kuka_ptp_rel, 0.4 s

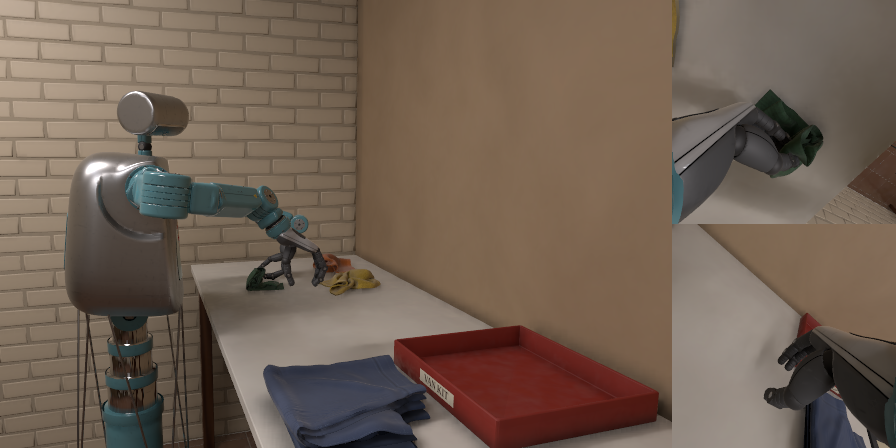R joints 59 96 -60 135 54 -62 63, 399 -395 183, 0 0 -100, 98 -21 0, 42, tips 16 19 124, 21 75 125, 4 75 125. L joints 79 18 -91 38 88 -103 7, 463 259 58, -89 22 -39, -38 10 92, 7, tips 15 -33 125, 21 -56 126, 5 -55 125. Torso joints 324. Base. Camera -40 -1695 520, 37 92 -14, 93 -37 1

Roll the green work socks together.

R: PTP_REL {A1 0.00, A2 -0.05, A3 0.01, A4 -0.02, A5 0.00, A6 -0.04, A7 -0.01}
R: GRIP(42.0)
L: PTP_REL {A1 -0.55, A2 -7.74, A3 -0.96, A4 -15.55, A5 -0.83, A6 -1.54, A7 -7.58}
L: GRIP(0.0)
